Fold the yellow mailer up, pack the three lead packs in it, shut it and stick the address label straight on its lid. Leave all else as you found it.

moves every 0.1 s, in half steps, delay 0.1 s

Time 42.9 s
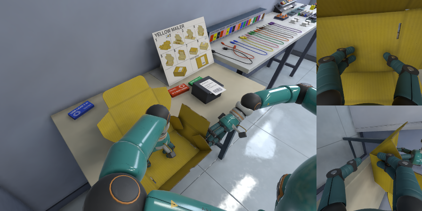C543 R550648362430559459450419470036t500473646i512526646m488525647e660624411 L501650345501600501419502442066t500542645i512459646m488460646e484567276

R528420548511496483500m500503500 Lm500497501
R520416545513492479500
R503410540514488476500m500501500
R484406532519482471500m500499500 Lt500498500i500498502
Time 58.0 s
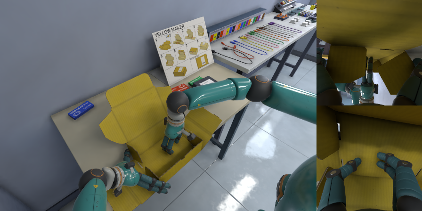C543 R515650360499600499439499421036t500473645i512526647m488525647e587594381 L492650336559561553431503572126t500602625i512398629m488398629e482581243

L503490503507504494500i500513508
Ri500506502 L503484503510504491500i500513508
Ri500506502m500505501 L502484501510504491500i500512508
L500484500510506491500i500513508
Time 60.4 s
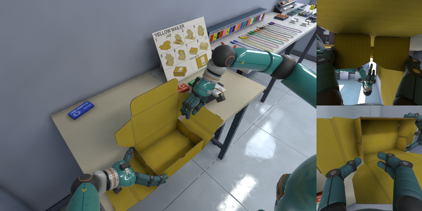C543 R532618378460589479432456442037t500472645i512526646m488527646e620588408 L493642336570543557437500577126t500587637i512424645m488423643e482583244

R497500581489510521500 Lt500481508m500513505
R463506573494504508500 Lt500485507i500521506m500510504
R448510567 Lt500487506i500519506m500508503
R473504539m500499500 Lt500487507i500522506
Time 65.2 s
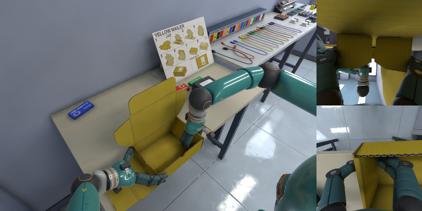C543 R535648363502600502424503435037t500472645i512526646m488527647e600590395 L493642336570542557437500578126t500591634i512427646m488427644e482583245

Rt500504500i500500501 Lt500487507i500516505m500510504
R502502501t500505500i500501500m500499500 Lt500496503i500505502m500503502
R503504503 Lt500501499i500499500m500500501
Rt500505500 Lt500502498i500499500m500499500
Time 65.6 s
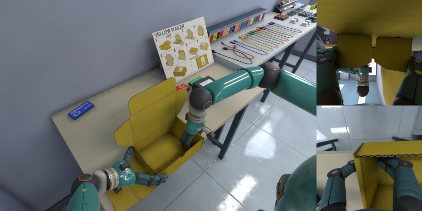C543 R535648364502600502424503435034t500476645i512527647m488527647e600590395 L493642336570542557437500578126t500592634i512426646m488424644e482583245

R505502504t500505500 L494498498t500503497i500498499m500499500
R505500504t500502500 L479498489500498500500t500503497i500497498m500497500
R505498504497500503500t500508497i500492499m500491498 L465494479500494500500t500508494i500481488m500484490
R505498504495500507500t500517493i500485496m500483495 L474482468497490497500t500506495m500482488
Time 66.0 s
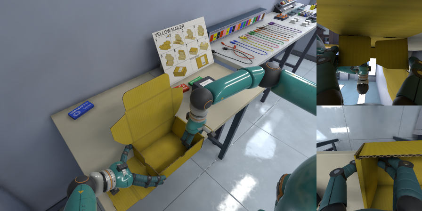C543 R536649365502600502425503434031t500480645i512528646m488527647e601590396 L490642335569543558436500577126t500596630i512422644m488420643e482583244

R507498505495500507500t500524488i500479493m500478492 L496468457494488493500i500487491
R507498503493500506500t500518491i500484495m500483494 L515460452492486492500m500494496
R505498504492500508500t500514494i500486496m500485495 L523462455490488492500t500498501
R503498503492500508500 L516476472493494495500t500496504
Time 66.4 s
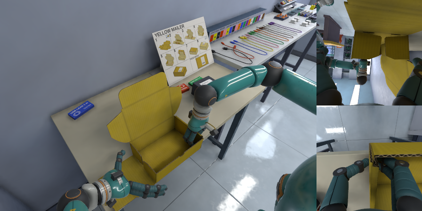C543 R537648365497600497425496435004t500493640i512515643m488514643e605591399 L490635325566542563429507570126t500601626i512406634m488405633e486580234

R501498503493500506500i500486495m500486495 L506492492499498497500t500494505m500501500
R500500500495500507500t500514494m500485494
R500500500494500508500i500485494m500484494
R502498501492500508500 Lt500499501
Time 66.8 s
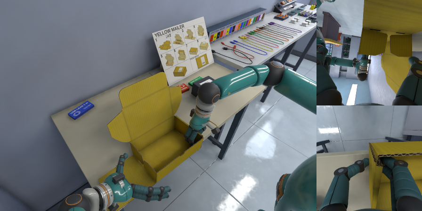C543 R537648366491599493425489435004t500494641i512515644m488514645e609592402 L491633323565542563428509568126t500596631i512406634m488407634e489579229

R502498501492500508500i500484494m500483493
R501500503493500506500
R501500503495500507500t500514493i500483493m500482492
R500498500494500508500
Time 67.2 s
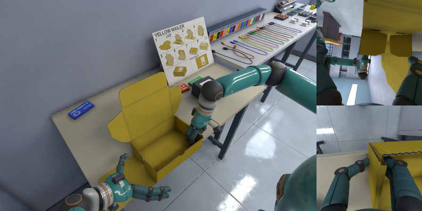C543 R537648366486598488426481436003t500494641i512515645m488514645e612594404 L491633323565542563428509569126t500595631i512406634m488407634e489579229

R502498501492500508500
R502500501492500508500
R502500501495500507500
R500498500496500505500
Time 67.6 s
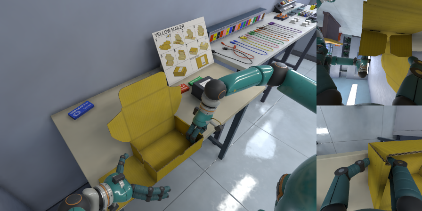C543 R537647366481597483427475437003t500494641i512515645m488514646e616596406 L491633323565542563428509569126t500595631i512406634m488407634e489579229

Rt500513494i500482492m500481491
R500500500
hold
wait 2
L502498501
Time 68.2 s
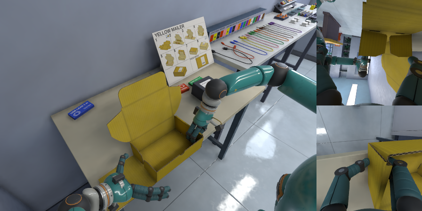C543 R537647366479596482427473437003t500494641i512515645m488514646e617596407 L491633323565542563428509569126t500595631i512406634m488407634e489579229

L503498499
hold
hold
hold
R500504500t500512495i500481491 L498484506490492492500t500493506i500509506m500509507
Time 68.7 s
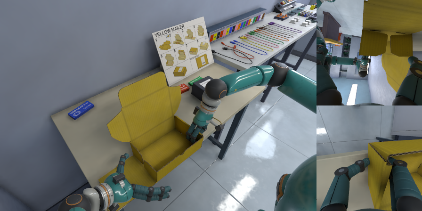C543 R537647366479596482427473437003t500494641i512515645m488514646e617596407 L492633323565542563428509569126t500595631i512406634m488407634e489579228

R500508500 L498470510482484482500t500489508i500512508m500513509
R500508500 L501466513480482476500t500489508i500511507
R500508500 L500468515480482476500t500489508i500512508m500513508
L500468515479482478500t500490506i500511506m500512505
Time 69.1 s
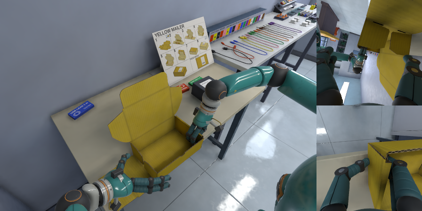C543 R537648366479596482427473437003t500494642i512515645m488514646e617597407 L491628325564542564424525560126t500586639i512416640m488417642e489578228

L503470519479482478500t500489505i500511505m500512504
L509476525480484476500t500490502i500512502m500511501
L515482532481484477500t500493501i500512501m500512500
L519488538479484478500t500496500i500512500m500511500
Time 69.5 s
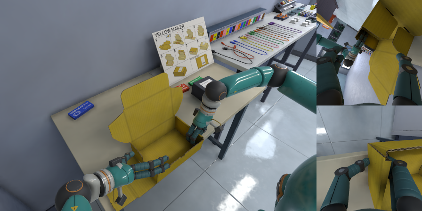C543 R537649366479596482427473437003t500494642i512515645m488514646e617597407 L492622329563541566423547544125t500573645i512429647m488432647e489577228

L522492542479484478500t500494500i500511500m500511500
L526496548477484477500t500490500i500511500m500511500
L529500551477484477500t500490500i500512500m500511500
Rt500511495m500480490 L528502553479484478500t500491500i500512500m500511500
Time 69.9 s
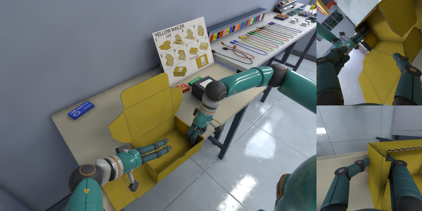C543 R537649366479596482427473437003t500494642i512515645m488514646e617597407 L497620338562542566429565525102t500564646i512444647m488446647e487578233

L530502554479484478500t500492500i500512500m500511500
L531502552479484478500t500491500i500512500m500512500
L532502554478484476500t500491500i500512500m500512500e488494545
L532502554477484477500t500490500i500512500m500512500
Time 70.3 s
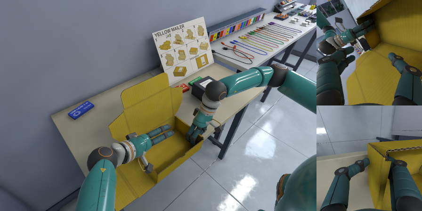C543 R537649366479596482427473437003t500494642i512515645m488514646e617597407 L504620350561543567439579505076t500553646i512459647m488460647e484579241

L530502554479484478500t500490500i500512500m500512500
L531504552479486478500t500490500i500512500m500512500
Rt500511496i500481490 L532504552480486481500t500489500i500507500m500506500
L535506551483488484500t500488500i500506500m500506500
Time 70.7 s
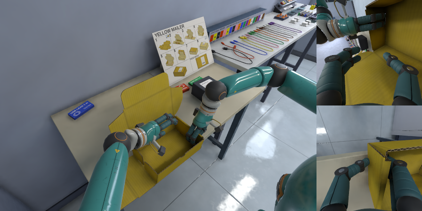C543 R537649366479596482427473437003t500494642i512514645m488514646e617597407 L510621362561543566454588485050t500541646i512473647m488474647e481577251

L537506548486490486500t500488500i500504500
L539508547489492489500t500487500
L541510543494496493500t500494498i500506498m500506498
L541512541497498497500t500497500i500501500m500500499
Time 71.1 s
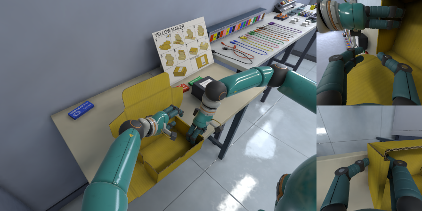C543 R537649366479596482427473437003t500493642i512514645m488513646e617597407 L518622372561544566466590472030t500526646i512479647m488480647e481577263

L541514537t500498500m500499500
L526520522
L508526506
L500526500
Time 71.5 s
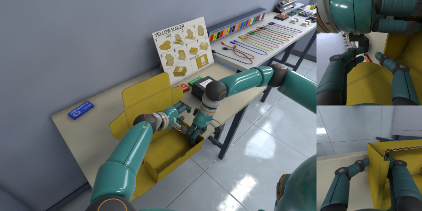C543 R537649366479596482427473437003t500493642i512514645m488513646e617597407 L526625380561544565467590470024t500522646i512481647m488480646e481578271

L500522500
L498518499
Lt500508503
Lt500511504
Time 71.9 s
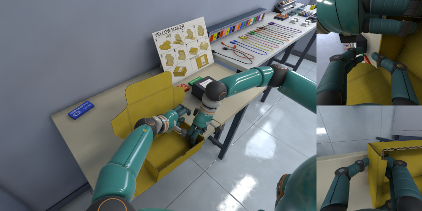C543 R537649366479596482427473437004t500493643i512514645m488513645e617597407 L527629380561544566467590470016t500513643i512480647m488480646e480580272

Lt500513504
Rt500509497i500485493m500485493 Lt500515504
Rt500503499i500495498m500495498 L499512502t500517504
Rt500499500i500501500m500501500 L497518501t500518505
Rt500498500i500502500m500502500 L497522501t500519505
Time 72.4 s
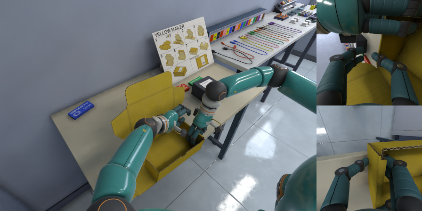C543 R537649366479596482427473437005t500492643i512514645m488513646e617597407 L527629380561544566467590471016t500514643i512480647m488480646e480580272

Rt500498500i500503500m500503500 L496524500t500521506e499504502
Rt500497500i500504500m500504500 L497526501t500524506e500506506
Rt500485501i500511501m500511501 L497526501t500527506e500506506
R499498502t500484501i500509501m500509500 L497528501t500529507e498510504
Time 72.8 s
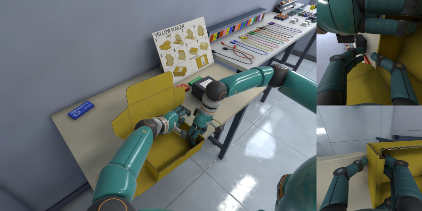C543 R538649366479596482427472437011t500489644i512518645m488517646e617597407 L527630380561543566467590471014t500511642i512480647m488480646e480580272

R498496504t500488501i500505501m500506500 L497528501t500532507
R498496504 Lt500535507
Lt500537507
Lt500539507
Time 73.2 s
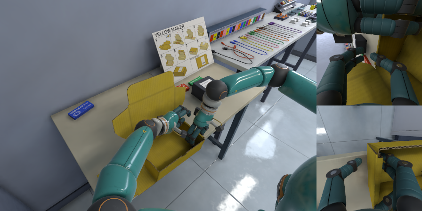C543 R538648366479596482427472437034t500474645i512526647m488525646e617597407 L527630380561543566467590471013t500510641i512480647m488480646e480580272

Lt500541507
Lt500542506
Lt500543506
R496502505 Lt500544505
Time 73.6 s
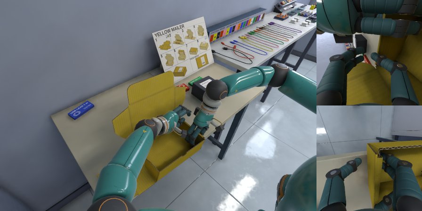C543 R538648366479596482427472437035t500473645i512526647m488525646e617597407 L527630380561543566467590471015t500512642i512480647m488480646e480580272

R496504505 Lt500544505
hold
hold
Lt500544505
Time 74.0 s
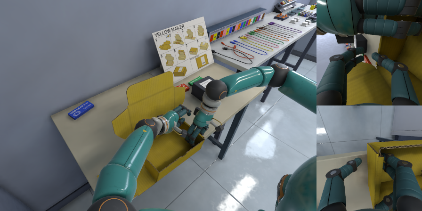C543 R538648366479596482427472437035t500473645i512526647m488525646e617597407 L527629380561543566467590472017t500514642i512480647m488480646e480580272

hold
R497494503501500498500 L497508501496502498500
R497480503504502495500 L499460502496508498500
R497468503505504493500i500501500 L485446489498508499500
R499466502505506493500 L456470465500504500500t500523500
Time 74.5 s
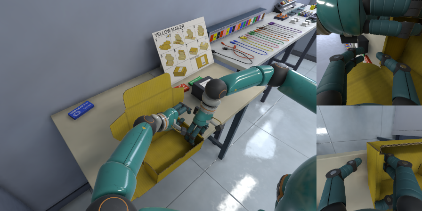C543 R537646366481597483427474437035t500473645i512525647m488525646e616596406 L527624380563544564467590471036t500534648i512480647m488480646e481577272

R499464502507502494500 L432490444t500507499
R497460501508494492500 L427498437t500496500
R497460501508490492500m500499500 L432498435500500500500t500481500
R497460501509488493500 L440498432497498501500t500473498
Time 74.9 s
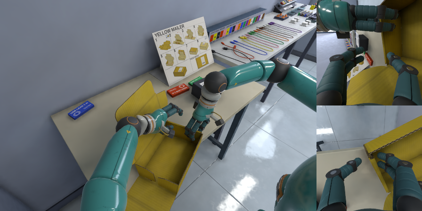C543 R537638367485598488425481436036t500473645i512526647m488526646e613589404 L515620370564544563466590472054t500551648i512480647m488480646e481577261

R483462499510484491500 L452500424497496501500t500477497
R460462498511476489500 L463502417497492503500t500486498
R433480494510474491500 L473502413495490502500t500494499
R411508489507476494500 L483500411493490501500
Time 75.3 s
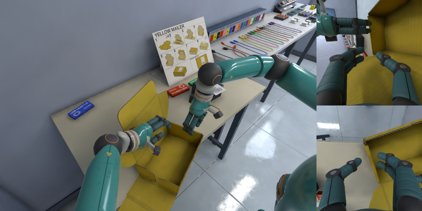C543 R533629367493600494434491426036t500473645i512526647m488526646e605583398 L504620354561546565466589469027t500524646i512480647m488480646e483577245

R417546491506468496500 L488502408493490501500
R447578493506454496500 L490502409495490502500
R472596495506452496500t500499501 L490504409494490504500
R497502503500500500500t500495504i500501500m500502500 L497502503500500500500
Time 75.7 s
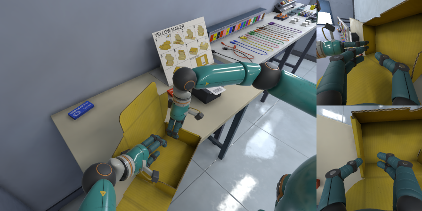C543 R518633365498600499454498411033t500476642i512526647m488526646e590584384 L501620333555549568468587463025t500522646i512480647m488480646e491577225

Rt500494504
Rt500495503
R502504501t500496502
hold
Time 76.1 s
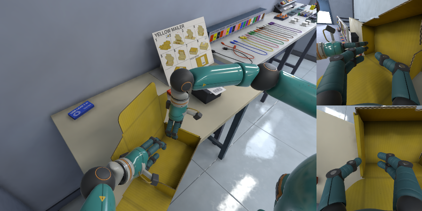C543 R517633366499600499454499411038t500473646i512527647m488528646e590583383 L501621334555549568468587462025t500522646i512480647m488480646e491577225

Rt500500501i500499500m500499500
R501500503t500503499
R502492501t500508498i500495499m500496499
R509490510496504500500t500509497i500495499m500495499
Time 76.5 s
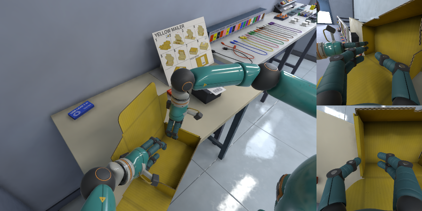C543 R517632366499600499454499411038t500472646i512527647m488527646e590583383 L501620334555549568468587463025t500522646i512480647m488480646e491577225

R520494524493506501500t500508498i500494499m500495499
R522514524495506502500t500506498i500495499m500495499
R512534514497504501500t500496502i500501501m500500501
R503548503t500494502
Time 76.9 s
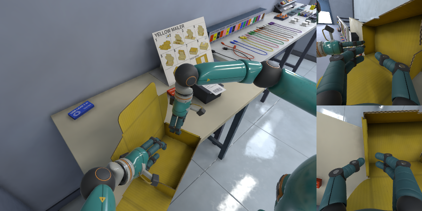C543 R520631369498600496452496412024t500481644i512521646m488523646e594584388 L501620334555549568468587463025t500522646i512480647m488480646e491577225

R500552500
R500540500
hold
hold
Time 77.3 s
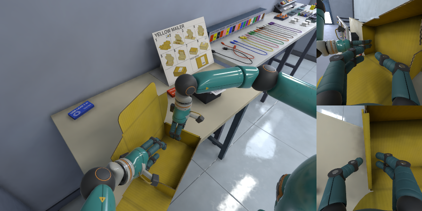C543 R521642369498600496451495413030t500476646i512523647m488523647e594589390 L501620334555549568468587463025t500522646i512480647m488480646e491577225

hold
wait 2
R503498499
hold
hold
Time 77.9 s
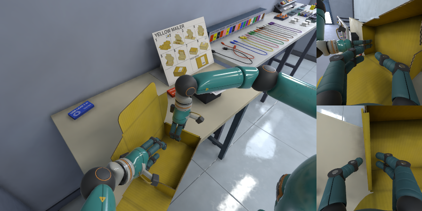C543 R521642369498600496451495413030t500476646i512523647m488523647e594589390 L501620334555549568468587463025t500522646i512480647m488480646e491577225

Rt500501500i500499500m500499500
Rt500505500i500495500m500495500
hold
Rt500505500i500494500m500495500
Rt500505500i500494500m500495500
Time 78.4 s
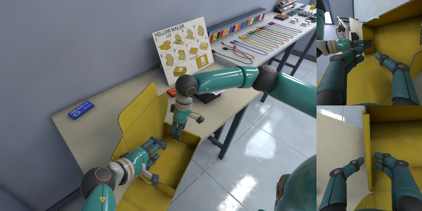C543 R521642369498600496451495413022t500480646i512519647m488519647e595589390 L501620334555549568468587463025t500522646i512480647m488480646e491577225

Rt500505500i500494500m500495500
Rt500505500i500494500m500495500
Rt500505500i500494500m500495500
Rt500505500i500494500m500495500
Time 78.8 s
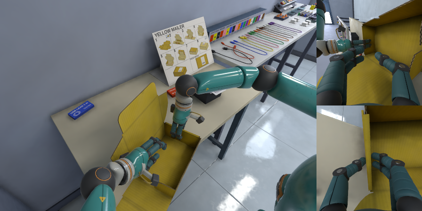C543 R521642369498600496451495413010t500486646i512512647m488513647e595589390 L501620334555549568468587463025t500522646i512480647m488480646e491577225

Rt500500499i500499500m500495500
Rt500502499i500497499m500499500
Rt500512495i500490496m500493497
Rt500522490i500483492m500486493
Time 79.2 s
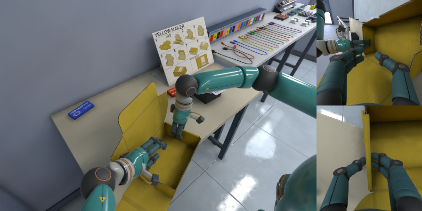C543 R521642369498600496451495413007t500486646i512510647m488511647e594589390 L501620334555549568468587463025t500522646i512480647m488480646e491577225

Rt500527485i500479489m500481490
Ri500479489
Ri500479489
Rt500525486
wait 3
R500500500500502500500
